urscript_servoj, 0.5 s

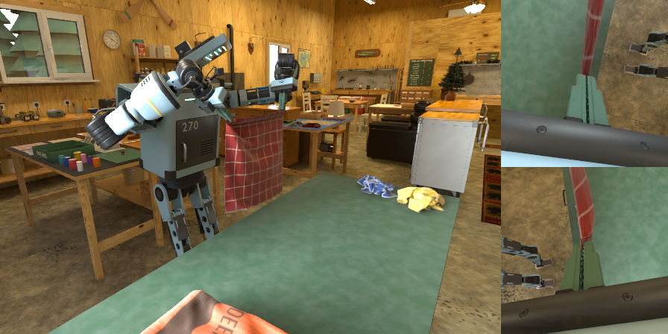R joints 84 52 -48 104 113 -82 -40, 441 -180 1243, 10 71 -70, 99 0 14, 2. L joints 103 44 -65 103 104 -96 -29, 440 170 1247, 13 -34 -93, -99 1 -14, 1. Torso joints 516. Base. Camera 1130 -949 1374, -59 76 -29, 79 61 -2
servoj([1.4707, 0.9150, -0.8416, 1.8148, 1.9706, -1.4361, -0.6903]) # right
rq_move(251) # right
servoj([1.8038, 0.7730, -1.1320, 1.7894, 1.8134, -1.6784, -0.5078]) # left
rq_move(254) # left
set_torso([0.516])
set_base([0.000, 0.000, 0.0000])

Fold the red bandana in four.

servoj([1.4008, 1.0198, -0.8245, 1.9970, 2.0671, -1.4212, -0.5544]) # right
rq_move(254) # right
servoj([1.7784, 0.8500, -1.1420, 1.9532, 1.9489, -1.6767, -0.3707]) # left
rq_move(255) # left
